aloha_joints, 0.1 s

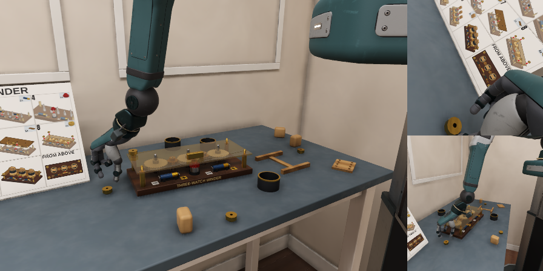R joints 11 76 93 -25 0, 612 -93 50, 0 0 -100, 98 -19 0, 20, tips 15 22 124, 15 71 125, 7 44 74. Torso joints 907. Base. Camera 197 525 385, 23 -92 -31, -97 -25 1
[0.194, 1.323, 1.616, -0.443, -0.001, 0.21, 0.015, 0.022, 0.124, 0.015, 0.071, 0.125, 0.007, 0.044, 0.074, 0.907, 0.000, 0.000, 0.000]

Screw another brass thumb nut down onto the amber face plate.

[0.183, 1.380, 1.567, -0.450, 0.001, 0.21, 0.015, 0.022, 0.124, 0.015, 0.071, 0.125, 0.007, 0.044, 0.074, 0.907, 0.000, 0.000, 0.000]
